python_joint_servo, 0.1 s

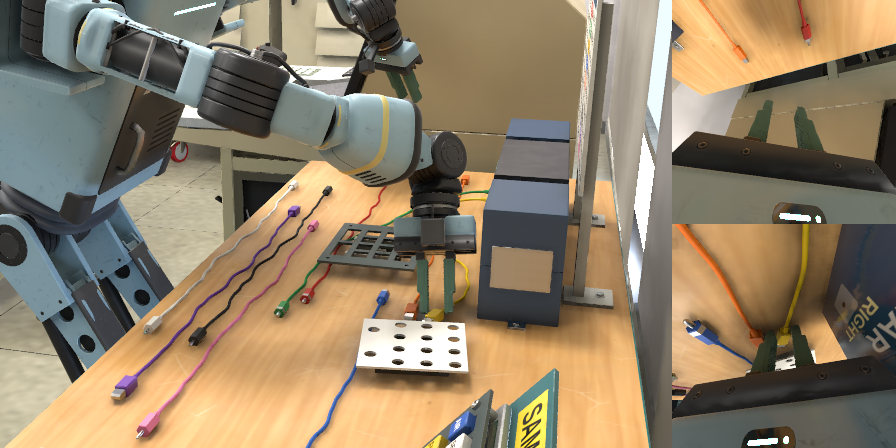R joints 104 23 -106 68 -117 86 -40, 611 -271 19, 12 -49 -86, 99 7 10, 22. L joints 138 70 -122 127 -118 89 -66, 447 414 177, 29 42 -86, -82 57 0, 32. Torso joints 428. Base. Camera 756 -1400 528, -23 92 -33, 97 25 0
right.servo_j([1.815, 0.397, -1.855, 1.182, -2.040, 1.495, -0.692])
right.gripper.move(0.022)
left.servo_j([2.408, 1.222, -2.129, 2.223, -2.062, 1.558, -1.160])
left.gripper.move(0.032)
torso.move(0.428)
base.move(0.000, 0.000, 0.000)

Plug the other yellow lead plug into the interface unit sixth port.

right.servo_j([1.812, 0.395, -1.854, 1.164, -2.032, 1.495, -0.706])
right.gripper.move(0.021)
